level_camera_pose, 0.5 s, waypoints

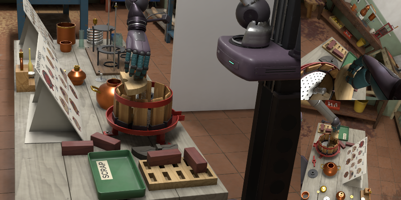R -6 554 1521, -11 99 -3, 24 0 -97, 9, tips 16 35 124, 21 59 125, 4 59 125, -12 54 121, -28 55 110. Base. Camera 799, 2 39 92, 100 -6 0
R499638630489599497524500403009t500500500i500500500m500500500r500500500l500500500 B500500500

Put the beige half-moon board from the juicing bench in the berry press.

R516638651489599497524500403000t501515495i499492497m500493497
